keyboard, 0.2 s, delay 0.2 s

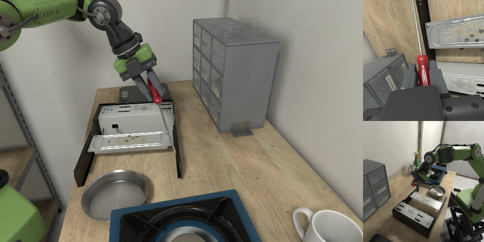R -79 282 590, 41 91 4, -91 41 -8, 24. Camera 1335, -1 54 84, 100 2 0

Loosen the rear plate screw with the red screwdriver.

> d9 r13 s1 i6 e5 l1 x24
